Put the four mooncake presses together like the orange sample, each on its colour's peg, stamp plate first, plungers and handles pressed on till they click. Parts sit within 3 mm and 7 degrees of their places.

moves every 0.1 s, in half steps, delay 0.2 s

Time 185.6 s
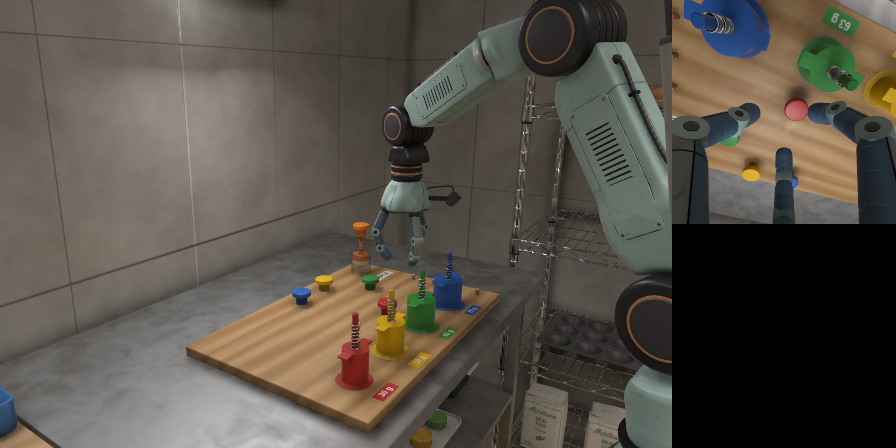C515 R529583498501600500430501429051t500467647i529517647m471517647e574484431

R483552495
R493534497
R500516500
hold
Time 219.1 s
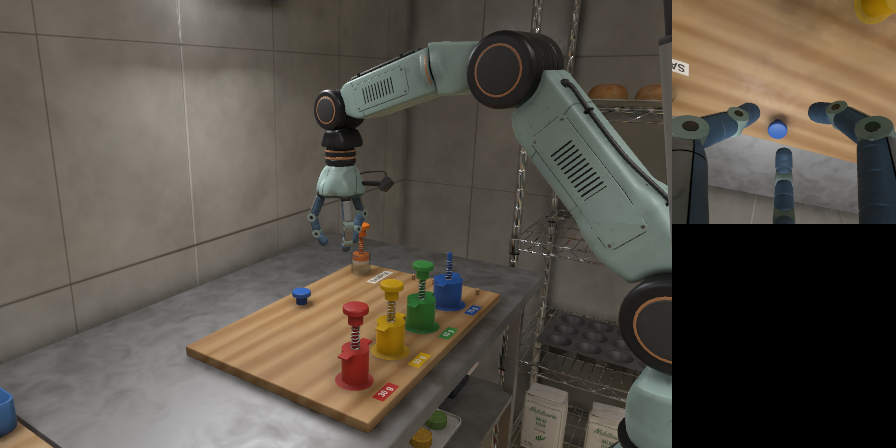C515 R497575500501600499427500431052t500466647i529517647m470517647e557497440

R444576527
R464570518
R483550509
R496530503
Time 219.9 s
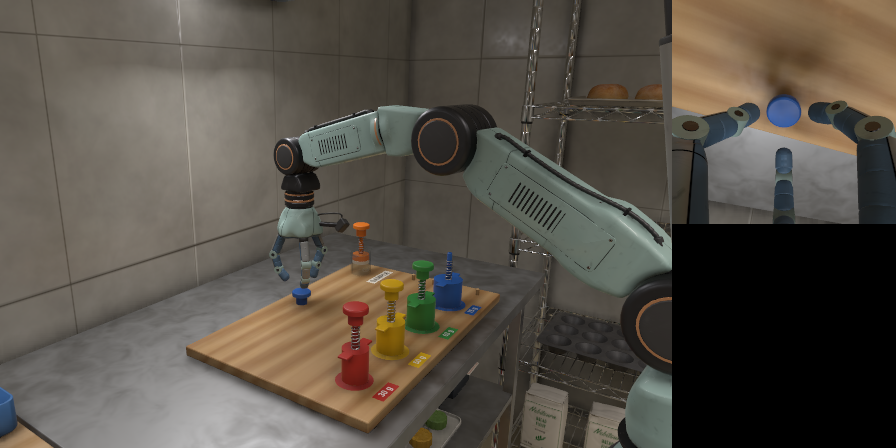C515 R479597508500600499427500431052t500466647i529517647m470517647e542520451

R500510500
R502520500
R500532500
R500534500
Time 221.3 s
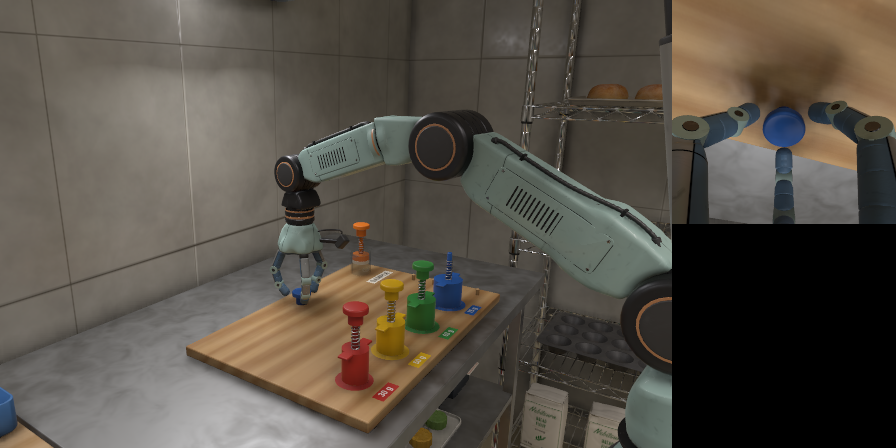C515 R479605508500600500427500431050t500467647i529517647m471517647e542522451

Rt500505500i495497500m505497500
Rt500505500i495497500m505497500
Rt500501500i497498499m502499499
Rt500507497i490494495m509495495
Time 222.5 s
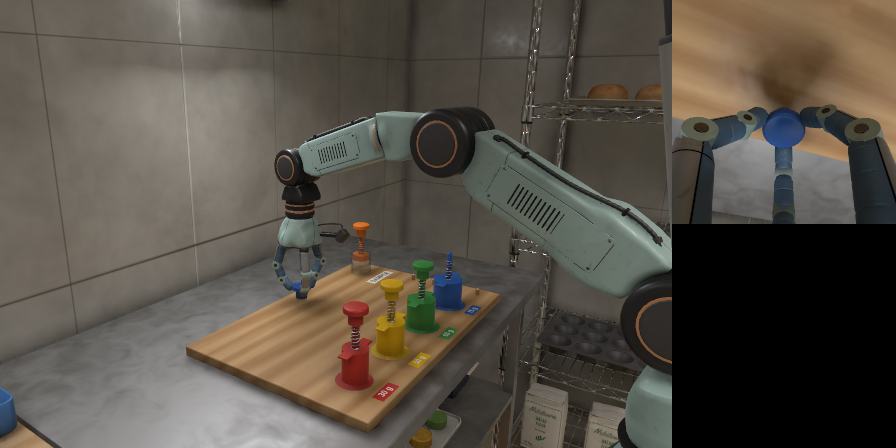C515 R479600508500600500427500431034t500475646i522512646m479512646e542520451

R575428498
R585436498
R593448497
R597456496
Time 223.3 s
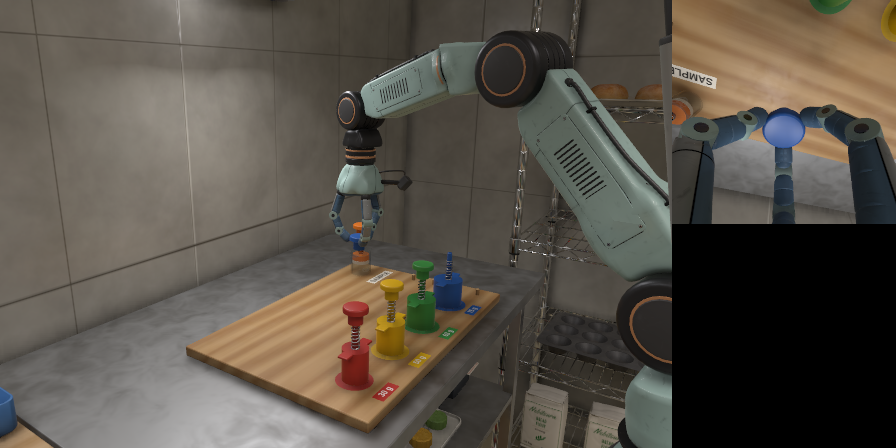C515 R512574508499600500427499431034t500475646i522512646m479512646e564493440

R605486499
R605494497
R601502498
R593512497
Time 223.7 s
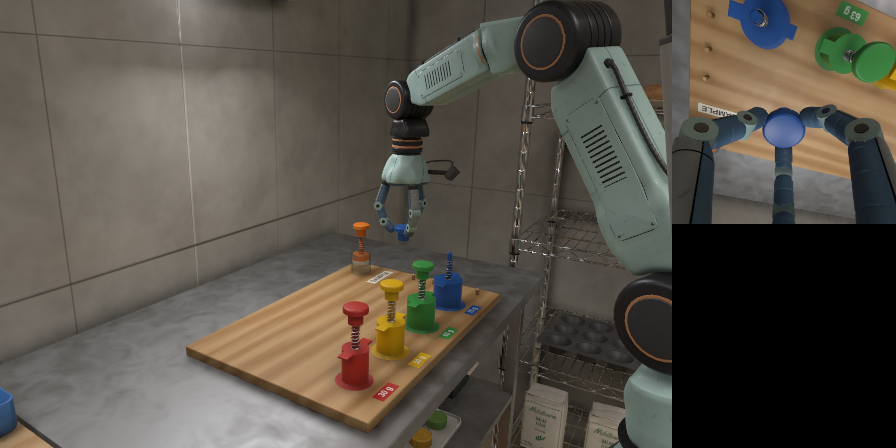C515 R534570508499600500427499431034t500475646i522512646m479512646e575485434

R569522499
R536526500
R512522500
hold
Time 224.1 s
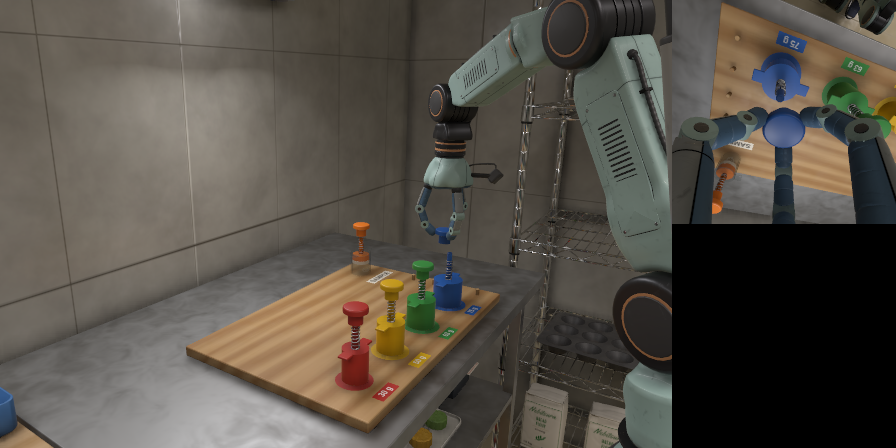C515 R554572508499600500427499431034t500475646i522512646m479512646e581481430

hold
R500500500
hold
R500502500
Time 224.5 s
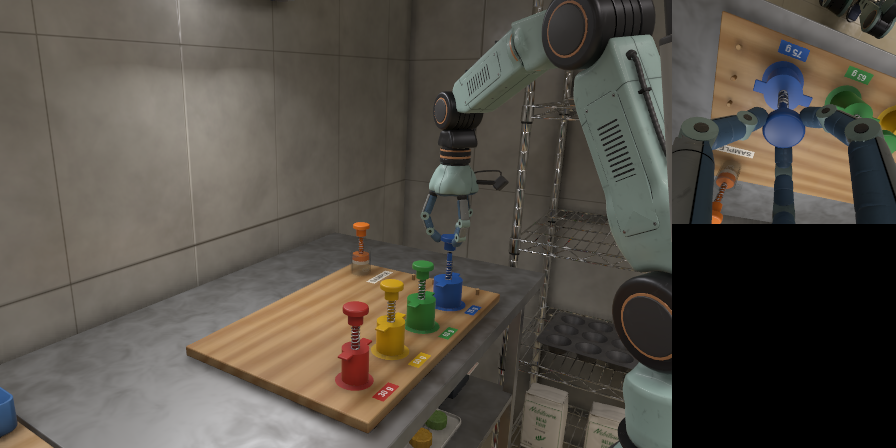C515 R556575508500600500427500431034t500475646i522512646m479512646e581482430

R500504500
R500506502
R500508502
R502510500
R502512498
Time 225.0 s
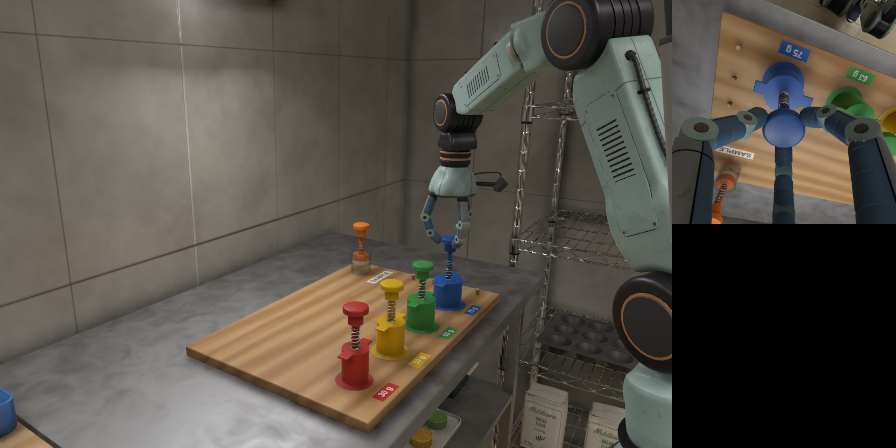C515 R556576508500600500427500431034t500475646i522512646m479512646e581482431

R500510500
R498510500i481488490m518491492
R500510500
R500510500
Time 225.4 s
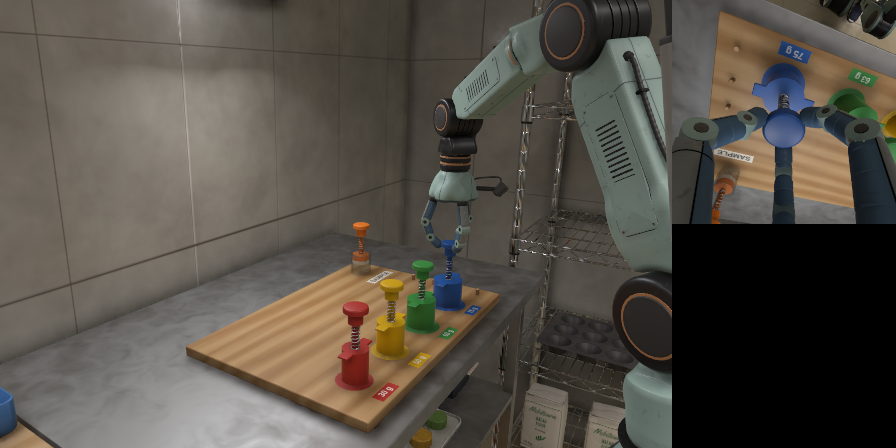C515 R556578508500600500427500431034t500475646i522512646m479512646e581482431

R500508500
hold
R500502500
hold
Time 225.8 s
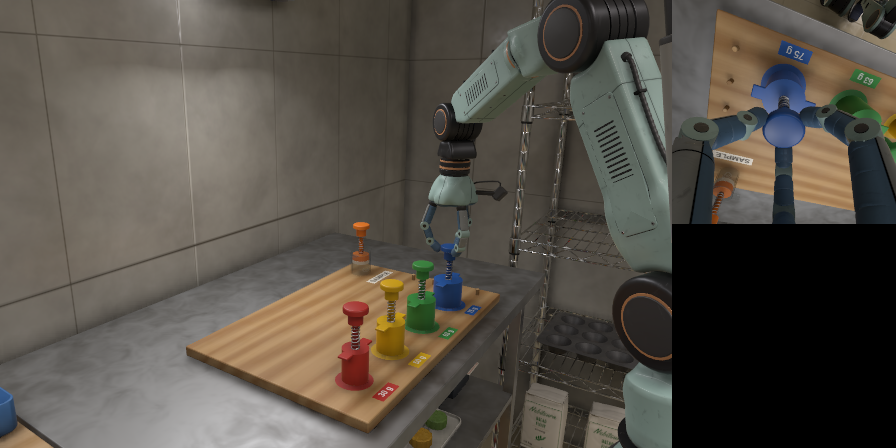C515 R556580508500600500427500431034t500475646i522512646m479512646e581483432

hold
R500506500t500524488i471482481m529484483
R500510500t500534479i460476467m539478469
R500516500t500535479i459476466m540478468
R500524500t500534479
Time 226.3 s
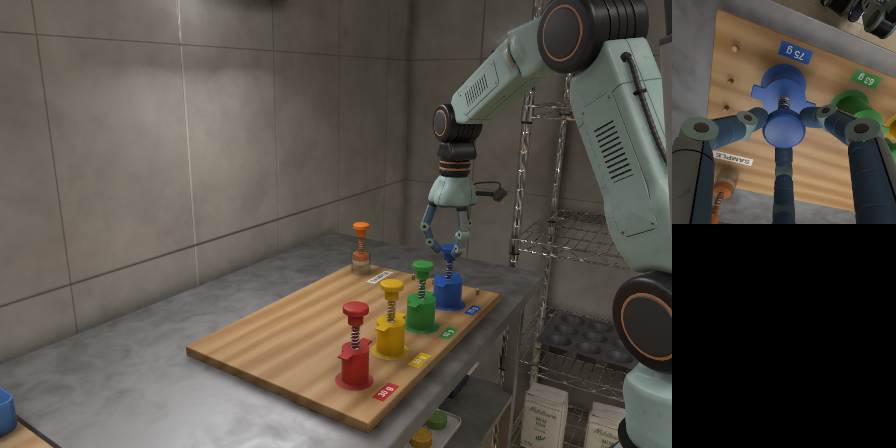C515 R556581508500600500427500431033t500475646i521512646m479512646e580483432

R500528500m540477469
R500532500t500533481m540477468
R500534498
R500532498
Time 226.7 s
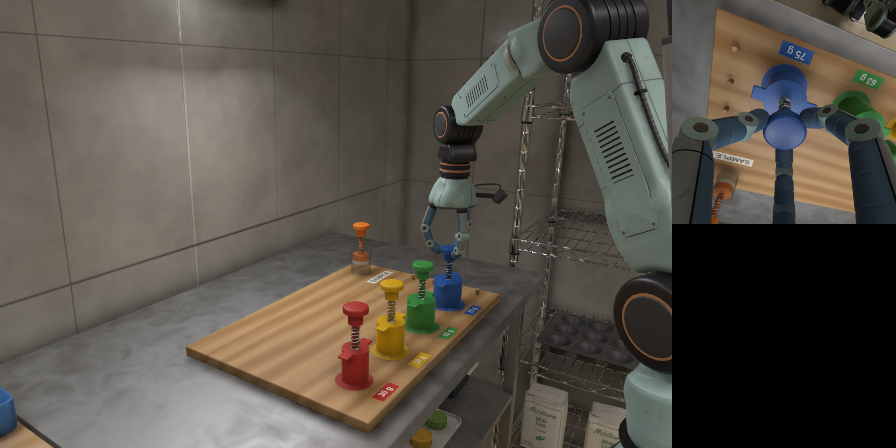C515 R556581508500600501427500431032t500477645i521513645m479512645e580483433

R500524500
R500514500
R500506498
R500502498
R500500500
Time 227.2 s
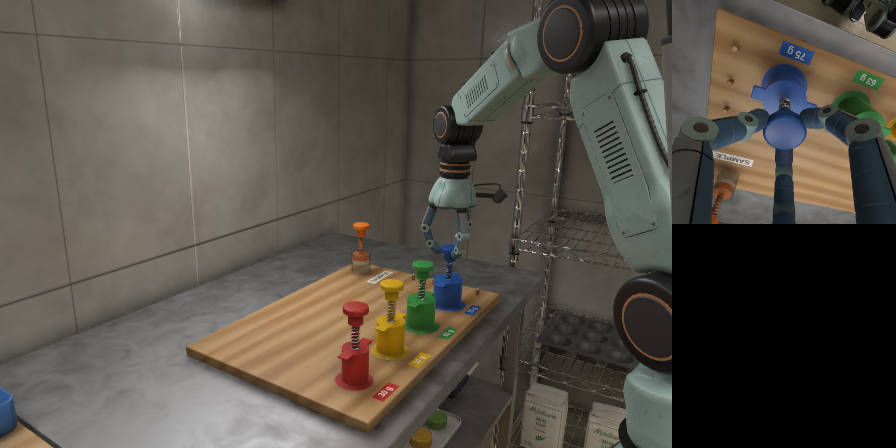C515 R556581508500600500427500431032t500476645i521513645m479512645e580483433

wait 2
Rt500518492i476486487m523487487
Rt500499500i499500500m501500500
Rt500498500i501501500m498501500
R500502500t500496500i503502500m497502500
Rt500490500i509505500m491505500
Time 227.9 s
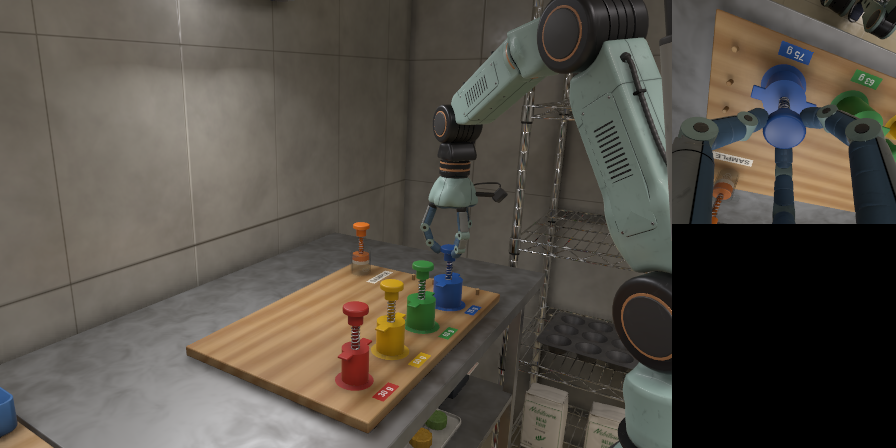C515 R556581508500600500427500431035t500474646i522513646m478512646e580483432

Rt500484500i513507500m487508500
Rt500489501i511506500m489506501
Rt500495501i506503500m494503501
Ri501501500m499501500
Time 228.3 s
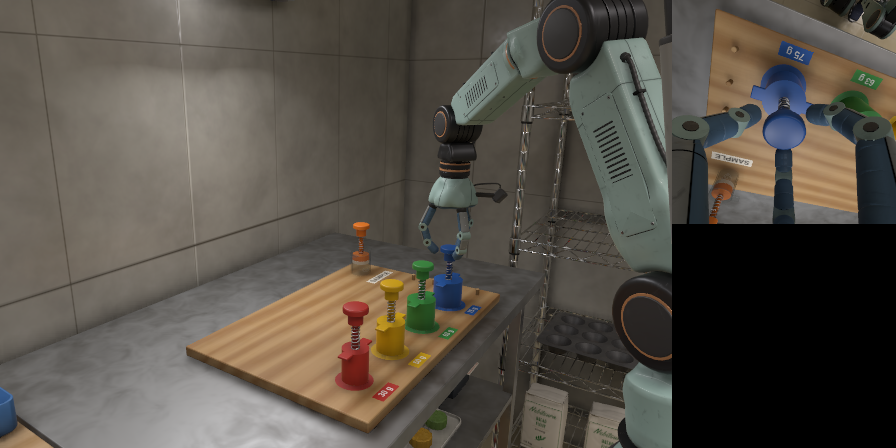C515 R556581508500600500427500431053t500465646i529517646m471517646e580483432

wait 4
R500498500
R500490500
R500478500
R500458500
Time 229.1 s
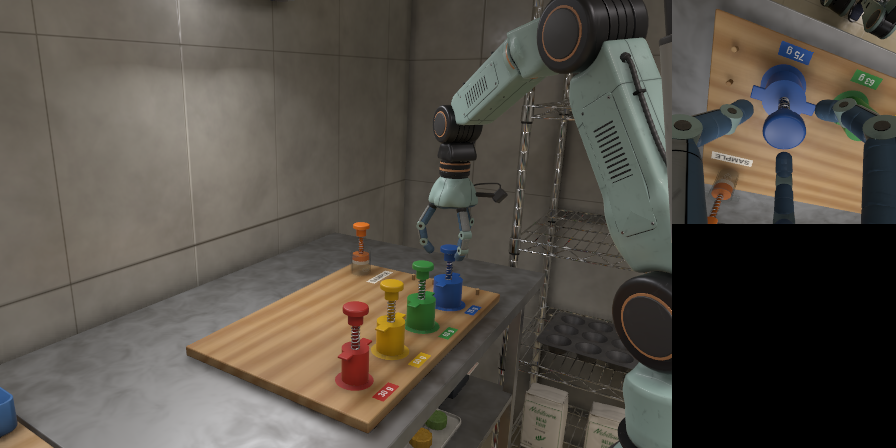C515 R556581508500600500427500431064t500460647i535520646m466520646e580483432

R500430500
R500412500
R500408500
R500420500
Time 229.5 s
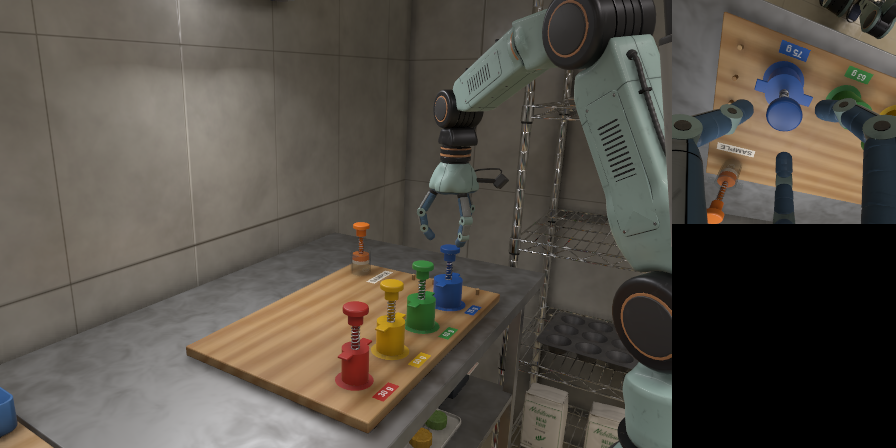C515 R556572508500600500427500431064t500460647i535520646m466520646e582481429

R500446500
R500472500
R498490500
hold
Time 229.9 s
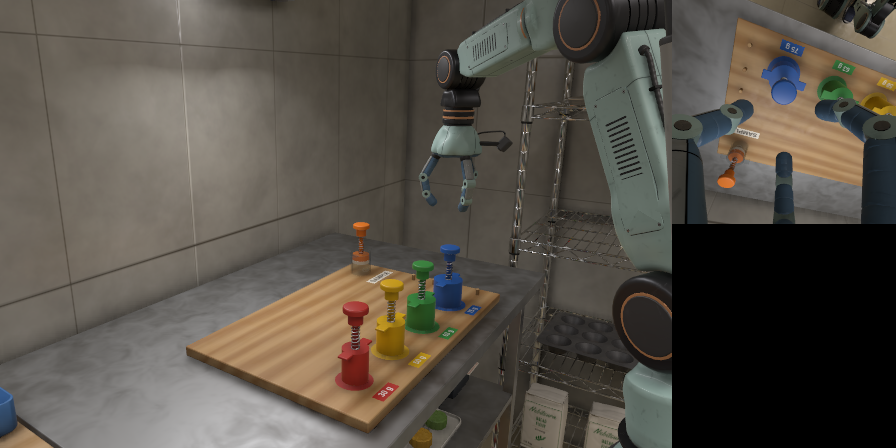C515 R556554508500600500427500431064t500460647i535520646m466520646e583479426

hold
hold
hold
hold
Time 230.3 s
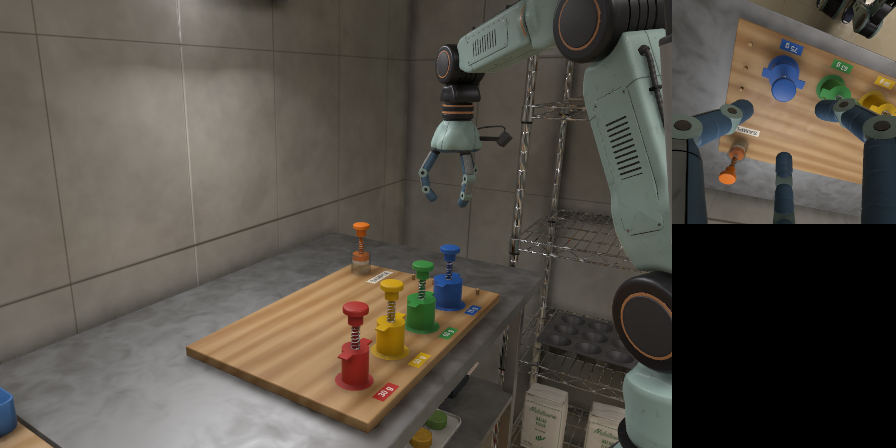C515 R556554508500600500427500431064t500460647i535520646m466520646e583479426

hold
hold
hold
hold
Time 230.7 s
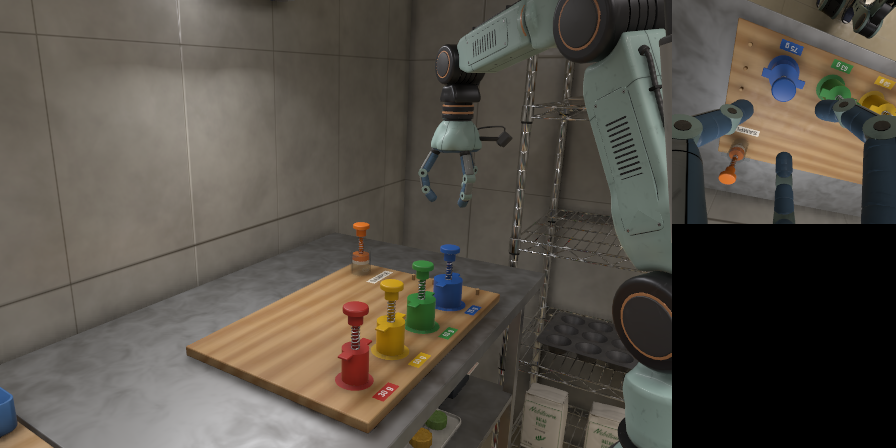C515 R556554508500600500427500431064t500460647i535520646m466520646e583480426

hold
hold
hold
hold
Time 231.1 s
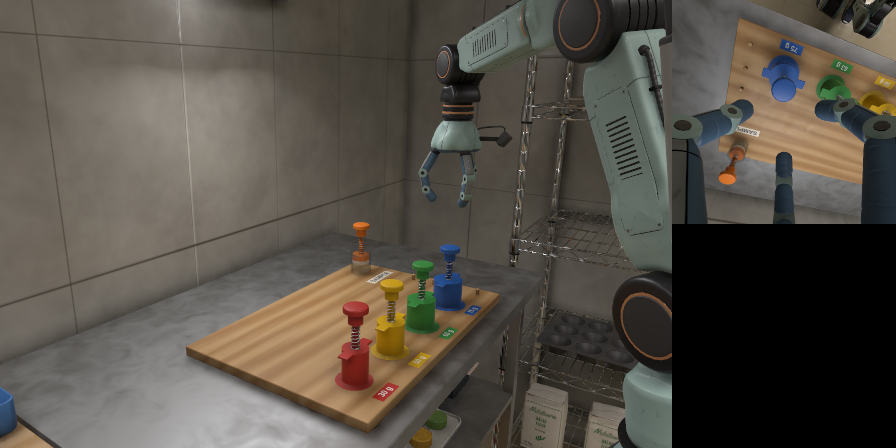C515 R556554508500600500427500431064t500460647i535520646m466520646e583480426

done
